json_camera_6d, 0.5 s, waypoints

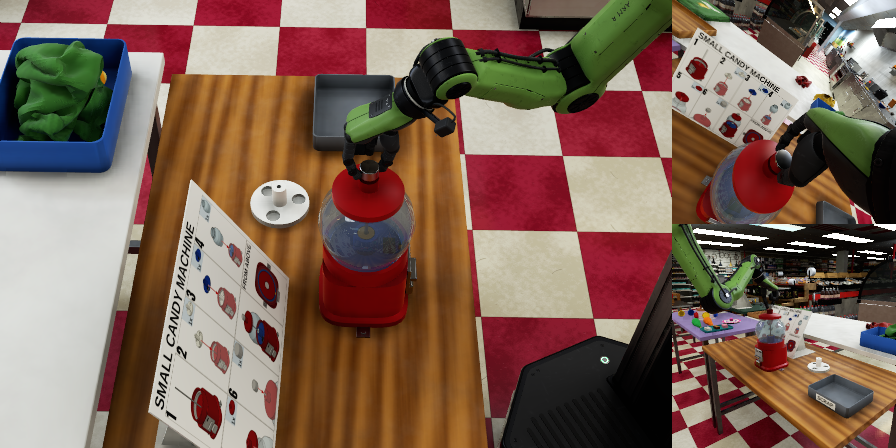R 52 -87 1479, 0 64 77, -100 -5 3, 12, tips 6 28 125, 24 65 126, 7 45 69, -10 41 62. Base. Camera 1406, 1 -64 -77
{"arm": {"position": [0.052, -0.087, 1.479], "rotation": [-0.057, 0.767, -0.639, -0.998, -0.046, 0.034], "gripper": 0.012, "thumb": [0.006, 0.028, 0.125], "index": [0.024, 0.065, 0.126], "middle": [0.007, 0.045, 0.069], "ring": [-0.010, 0.041, 0.062]}, "base": [0.000, 0.000, 0.000]}

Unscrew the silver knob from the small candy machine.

{"arm": {"position": [0.051, -0.086, 1.480], "rotation": [-0.056, 0.767, -0.639, -0.998, -0.045, 0.034], "gripper": 0.006, "thumb": [-0.004, 0.031, 0.125], "index": [0.034, 0.062, 0.126], "middle": [0.007, 0.045, 0.069], "ring": [-0.010, 0.041, 0.061]}, "base": [0.000, 0.000, -0.001]}
